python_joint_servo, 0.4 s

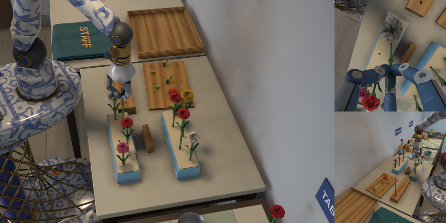R joints 40 5 -12 122 1 53 -26, 273 -265 239, -2 1 -100, 90 -43 -2, 1, tips 0 -8 146, 7 4 146, -7 4 146. Torso joints 566. Base. Camera -184 -1195 1225, 40 57 -72, 84 -54 4
arm.servo_j([0.690, 0.091, -0.206, 2.137, 0.011, 0.933, -0.458])
arm.gripper.move(0.001)
arm.move_thumb(0.000, -0.008, 0.146)
arm.move_index(0.007, 0.004, 0.146)
arm.move_middle(-0.007, 0.004, 0.146)
torso.move(0.566)
base.move(0.000, 0.000, 0.000)

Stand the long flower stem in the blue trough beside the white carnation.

arm.servo_j([0.690, 0.126, -0.206, 2.160, 0.018, 0.884, -0.461])
arm.gripper.move(0.000)
arm.move_thumb(0.000, -0.004, 0.143)
arm.move_index(0.001, 0.003, 0.143)
arm.move_middle(-0.003, 0.000, 0.143)
